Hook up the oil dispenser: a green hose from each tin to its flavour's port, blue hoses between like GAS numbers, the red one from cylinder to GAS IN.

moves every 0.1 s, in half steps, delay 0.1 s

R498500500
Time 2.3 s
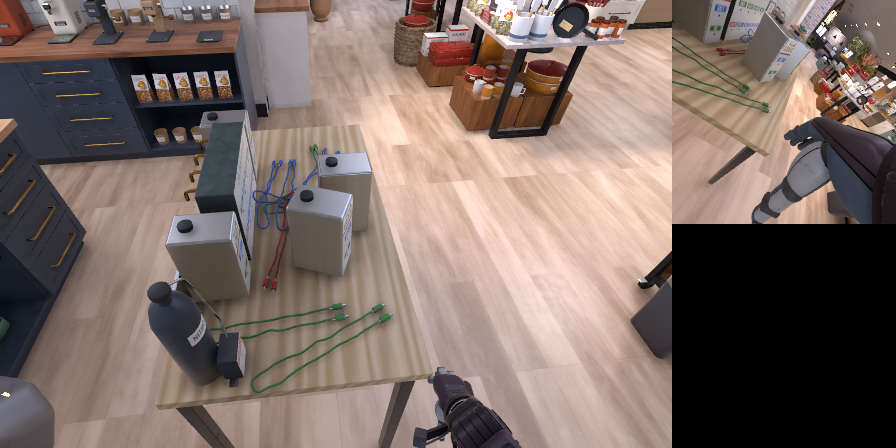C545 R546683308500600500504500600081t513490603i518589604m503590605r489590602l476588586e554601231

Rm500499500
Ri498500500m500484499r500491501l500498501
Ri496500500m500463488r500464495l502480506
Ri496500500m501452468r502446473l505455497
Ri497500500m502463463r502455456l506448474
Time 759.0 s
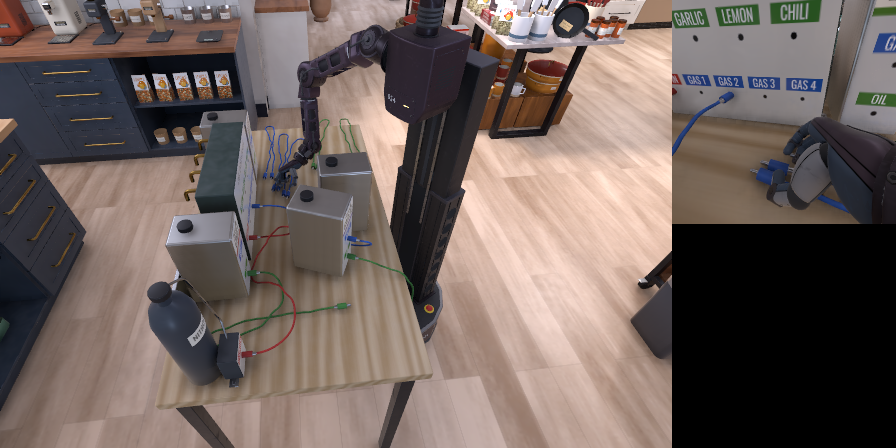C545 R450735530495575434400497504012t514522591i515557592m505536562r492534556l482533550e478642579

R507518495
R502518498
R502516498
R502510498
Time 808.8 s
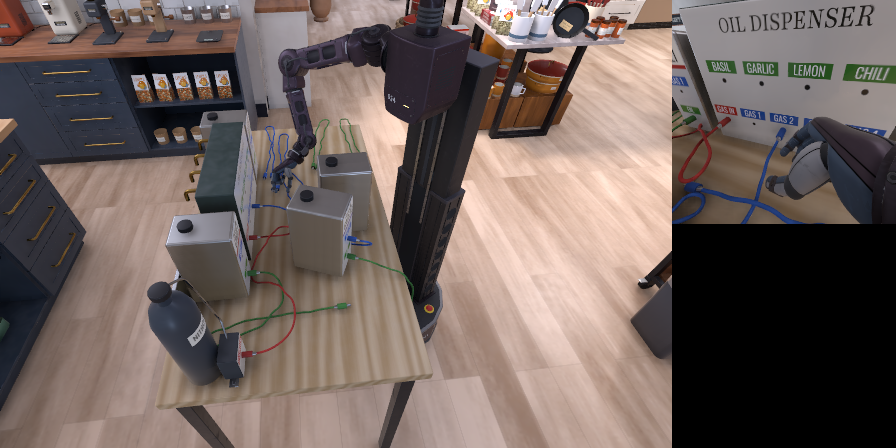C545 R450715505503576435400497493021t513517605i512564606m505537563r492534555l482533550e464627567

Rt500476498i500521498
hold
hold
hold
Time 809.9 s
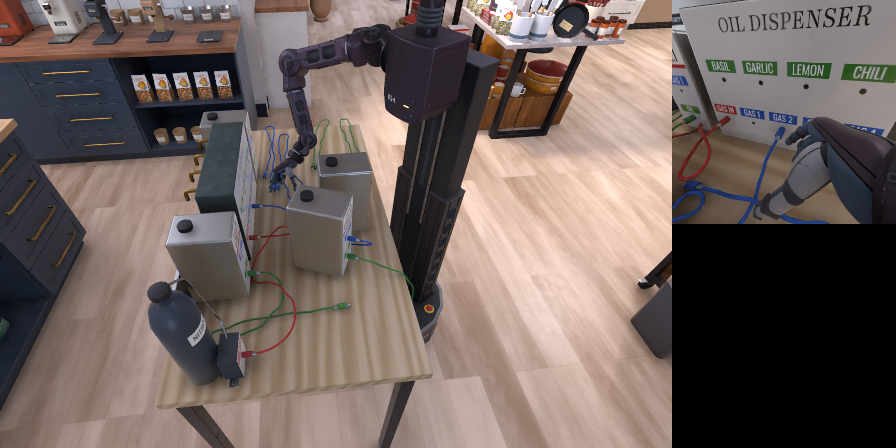C545 R450716506503576435400498493049t513496604i512580604m505537563r492534555l482533550e464627568

R527512546508500500500t501511489i501490491e514500528
R530514551510500500500t501511495i501489495
R533516553511500502500t501511498i501490499
R534518552508500500500i500496500
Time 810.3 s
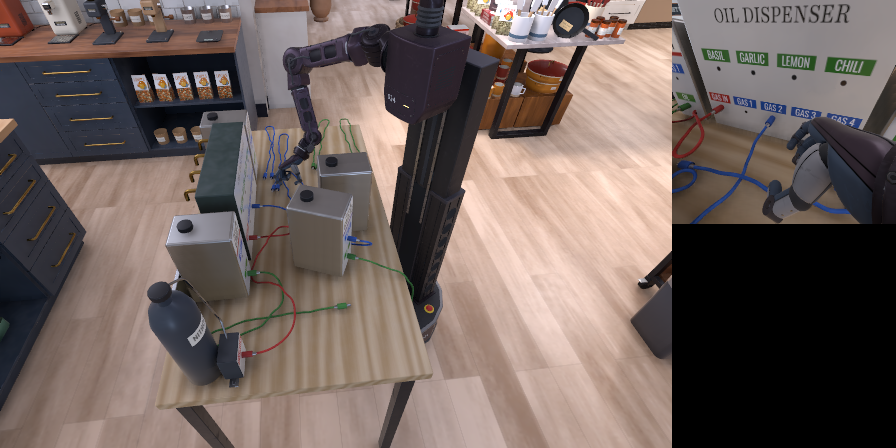C545 R455718515503580439400497492027t513512591i513566591m505537563r492534555l482533550e467627574

R535524546506500501500t500504499i501496499m500500499r500500499e521514524
R539528543t500499500i501495500m499500500r500500501e520520519
R542532539t500502500i500497499m499500500r501500500e524528518
R543536534502500500500t500505498i501490497m500500498r500500499l500500499e523530512
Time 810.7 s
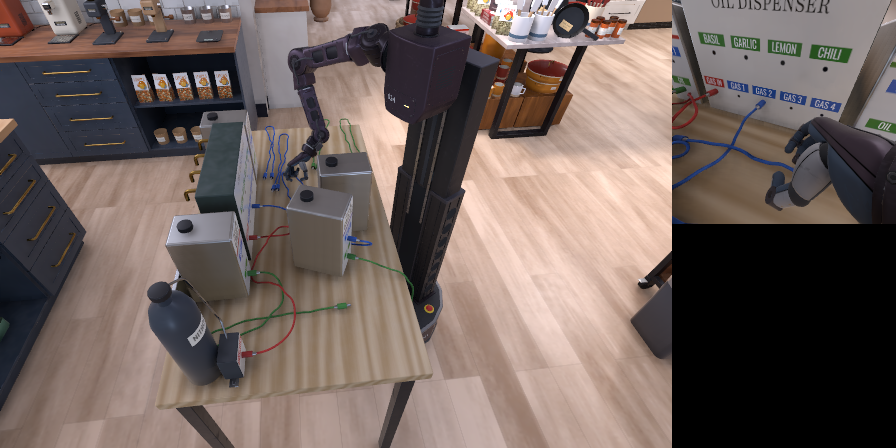C545 R462723525502582443400497493016t514519590i514559591m505537562r492534555l482533550e471630578

R538534529t501503500i500499500m501500500r500500499l500500501
R533528524t500501500i500498500
R526520517t501507498i501494498m500500499r500500499l500500499
R516514511t500501500i500498500m500500501r500500501l501500500
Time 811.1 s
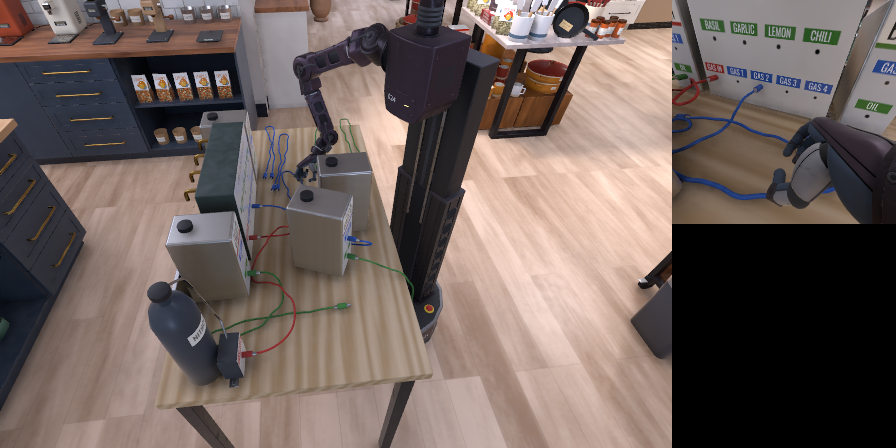C545 R470729532502583444400497493011t514522590i515554591m506536562r492534555l482533550e475635579

R509508504i499503501l500499500
Rl500500501
Rt500498501i499504501
hold
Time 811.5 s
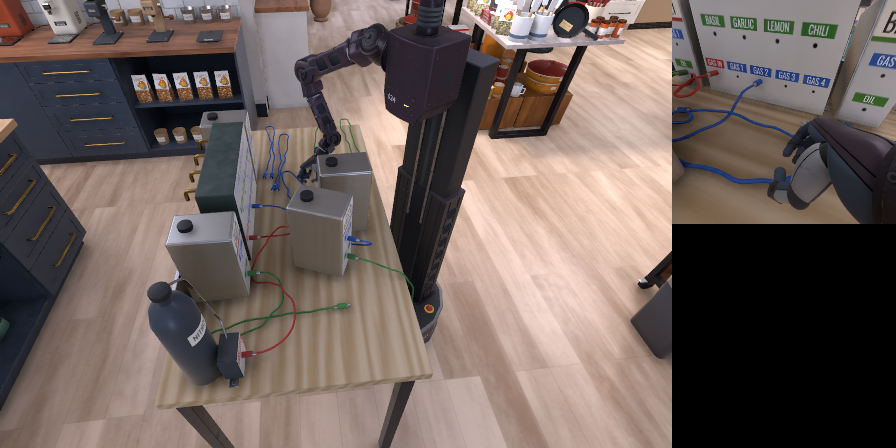C545 R472731533502583444400497492009t514524590i515555591m506536562r492534555l482532550e476637579

hold
R502506491500496500500i500499500
R507514484502490502500
R509526474504486501500
R512532469506482501500
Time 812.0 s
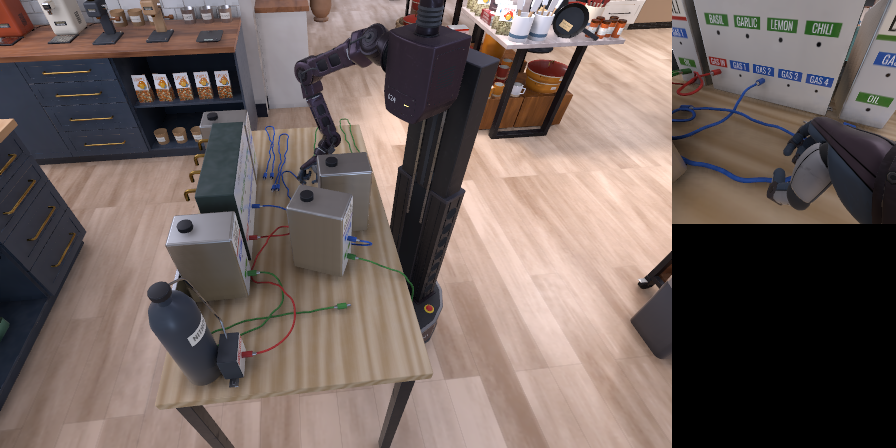C545 R472733532503583444401497489010t514523590i514555591m506536562r492534556l482533550e475638578

R511534471504484499500
R508532480504488499500
R504528489
R501526496
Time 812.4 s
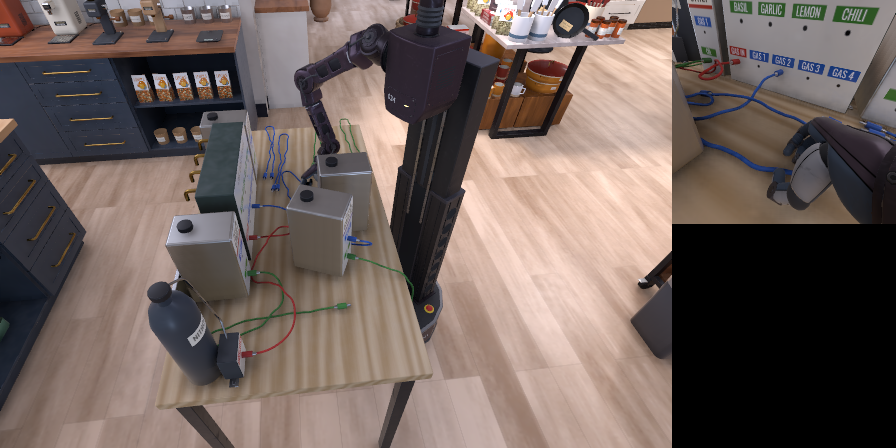C545 R474740527509584447402497479010t514523590i515555591m506536563r492534556l482533550e475643572

R500520500
R502512500
hold
R502508498t500505500i501495500
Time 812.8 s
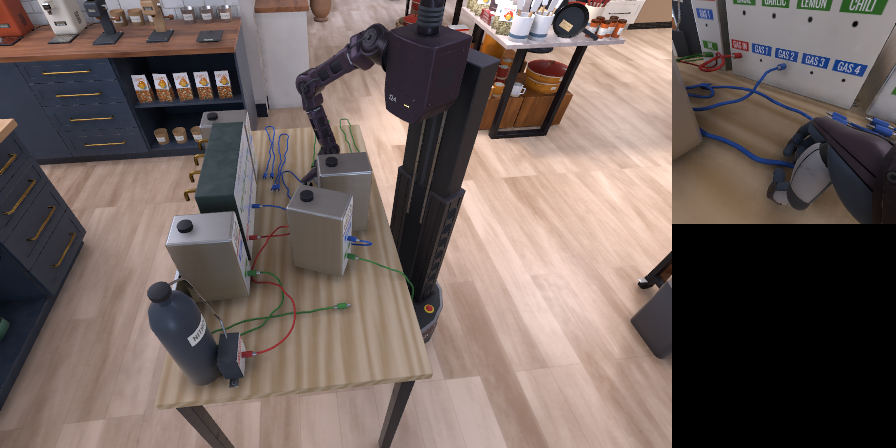C545 R474743527509585448402497478010t515523590i515555591m506536562r492534555l482533550e476646570

hold
hold
R502508498498500498500i500495500
hold
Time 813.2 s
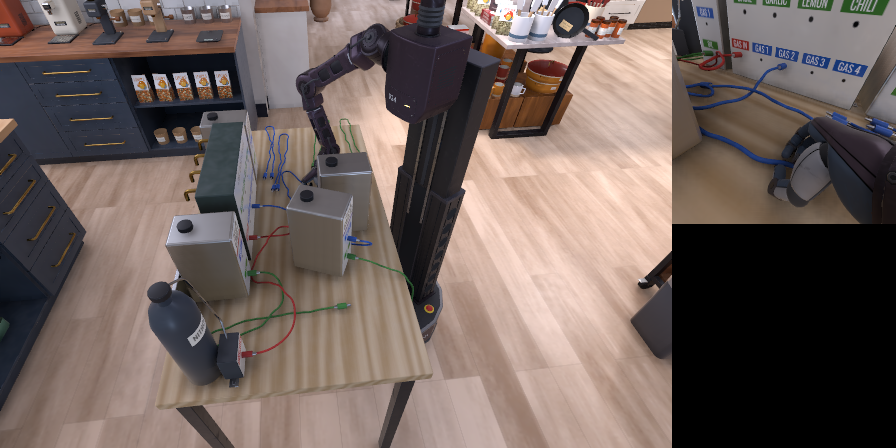C545 R474743527509585449402497478004t515527590i515551591m506536563r492534555l482533550e476646570

Rt499501500i500496500
Rt499497500i500495500
hold
Ri501495500
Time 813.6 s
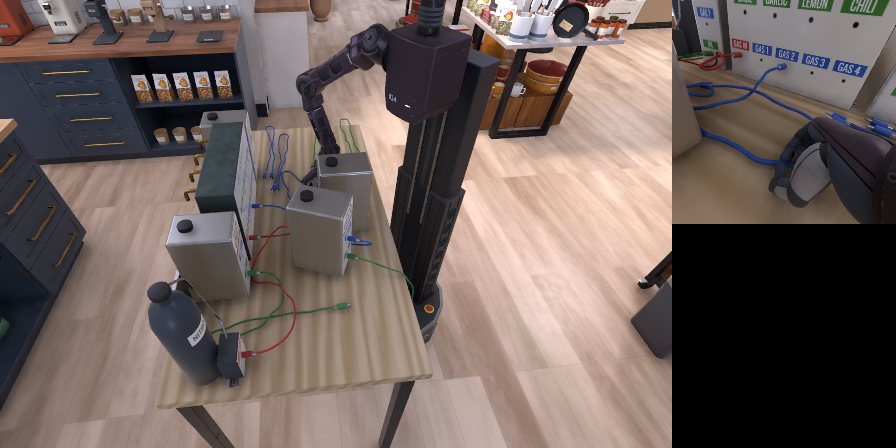C545 R474743527508585449402496478001t515528590i516546592m506536562r492534555l482533550e476646570

Ri501495499
hold
Rt500500501i500499499
Rt500503500i501497498m500500499r500501499l500500499
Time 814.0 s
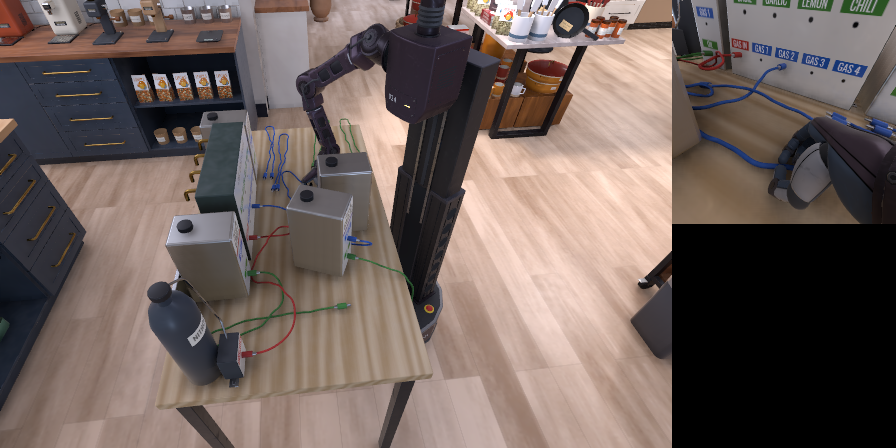C545 R474743527508585449402496478000t515526589i516542592m506536563r492533555l482533550e476646570

Rt500505499i501495497m500500497r500500497l500500498
Rt500505499
Rt500505499i500494497m500500497l501500498
Ri500494496m500500497r500500498l501500498
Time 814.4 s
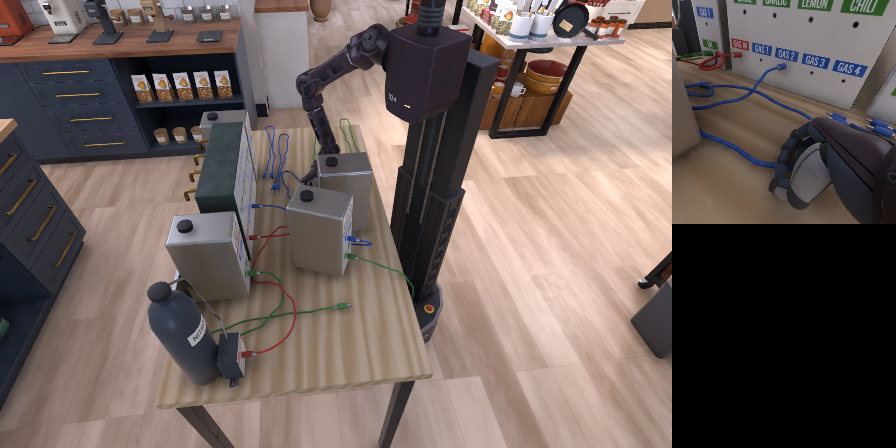C545 R474743527508585449402496478000t515528590i518541591m506537560r492534553l482533549e476646570

Rt500506498r500500498
Rm500500497r500500498l500500498
Rr500500498l500500498
Rm500500497r500500498
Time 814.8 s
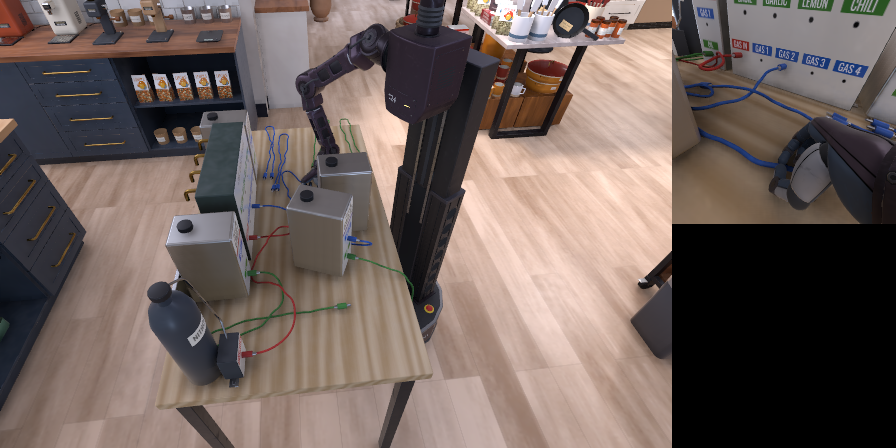C545 R474743527509585449403496478000t515527590i516541592m506537557r492534551l483533547e476646570

Rr500500498l500500498
R506506501m500500498r500500498
R505504503m500501498r500501498
R505498507l500500498
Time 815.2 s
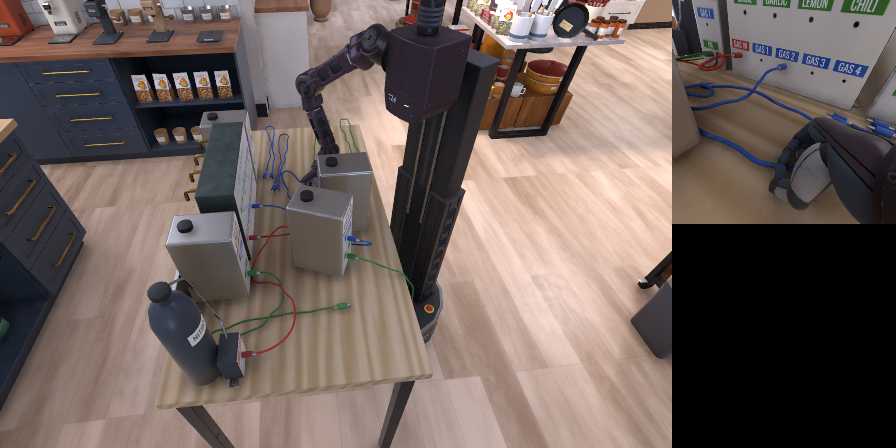C545 R474743527509585448403496478000t515527590i516541592m506537554r492533549l482534546e476646570

R503492516497502496500
R501488524497504496500r499501499
R495484529t500505498l500501499e506482531
R491486536500504500500t500504499i501496497m500500501r499501500
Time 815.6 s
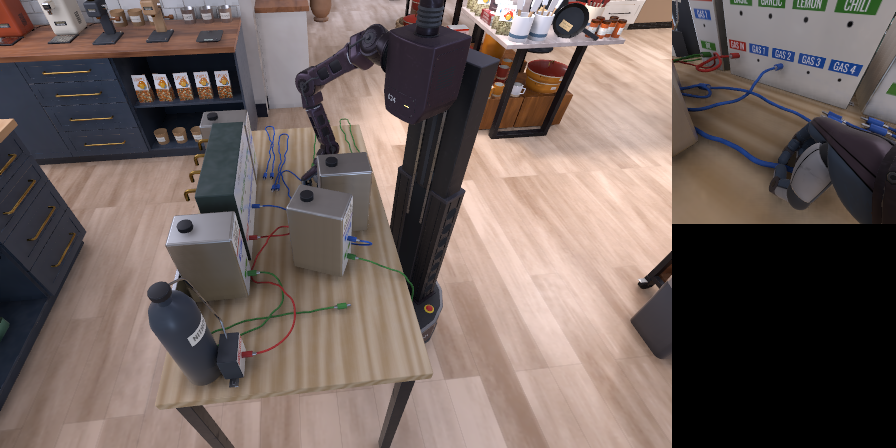C545 R474742530510585448402498479000t515527590i516541592m506538553r492534548l482534544e476645573

R488490543502506500500m500500502r500501501l500501500
R486494545504506499500m500499503r500500502l500500501
R485496550504506501500t500503499r500500502l500499502
R485496550504508501500m500500502
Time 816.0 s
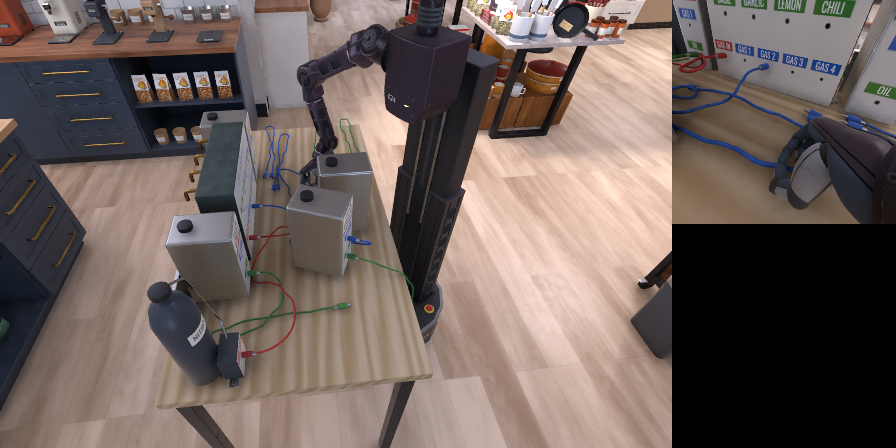C545 R472740538508585448402499482000t515528590i517541592m506537555r491535548l482535544e477641578

R485496552504508501500r500500501e511488526
R485498550506506501500e511490524
R485500552506506501500r500500501
R485500550506506501500
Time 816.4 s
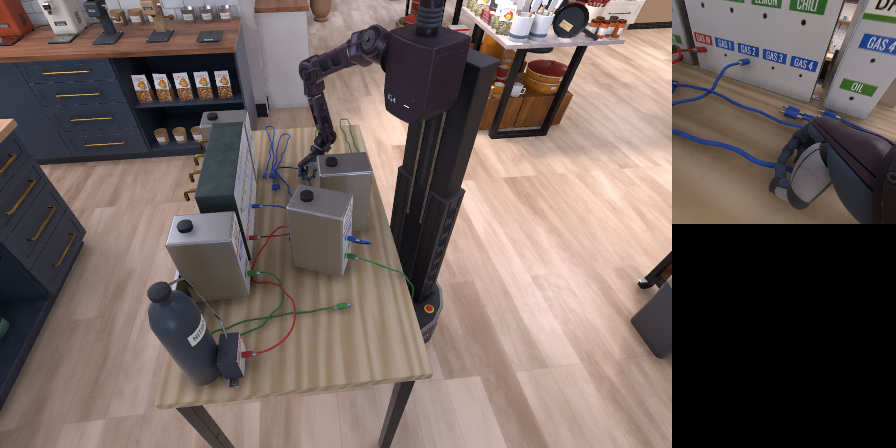C545 R468740549505587451401499487000t515528590i517541592m506537556r491535550l482534546e479639583

R485500550506506501500
R487502549506506501500
R487502551508506500500
R489502551508506500500
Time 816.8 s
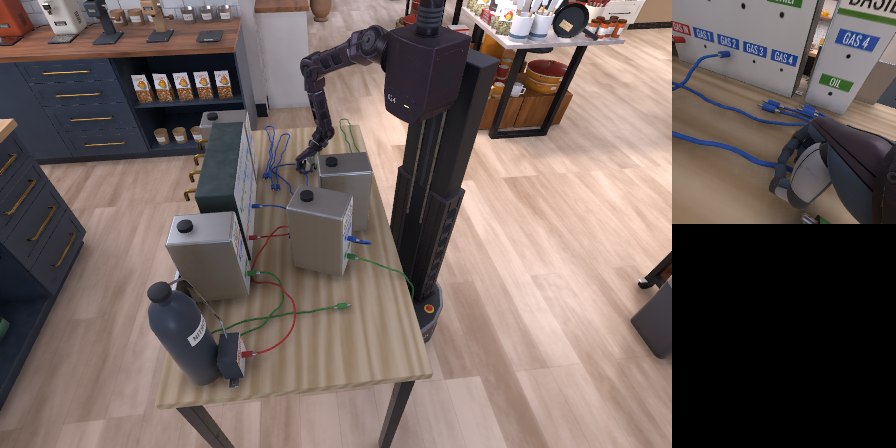C545 R465740559503589454400498491000t515528590i517541592m506537557r491535551l482534546e480637585

R487502549508506500500
R489504547508504500500e510500510
R490504543506504501500e512502510
R492502534506504501500
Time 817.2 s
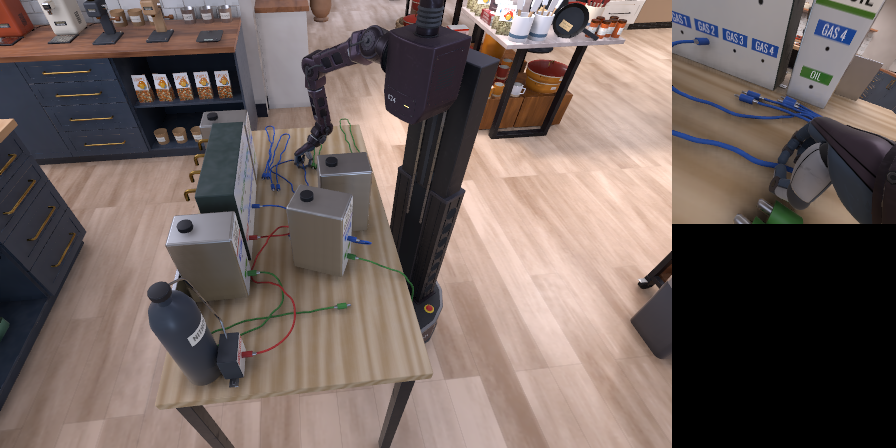C545 R463741570501591459400499494000t515528590i517541592m506537557r491535551l482534546e482637587

R494500523
R496500513
R499500504
hold
